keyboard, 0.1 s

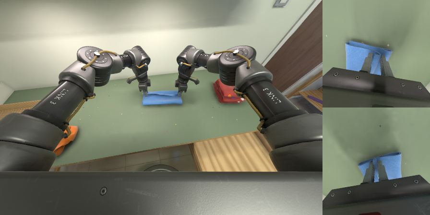R 128 570 522, -7 100 -4, -1 -4 -100, 12. L -108 572 532, 7 100 -2, 0 2 100, 24. Base. Head 0 54. Camera 1384, 0 81 58, 100 0 0

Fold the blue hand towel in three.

R> d1 w3 i1 z24 L> r1 w2 i1 z12
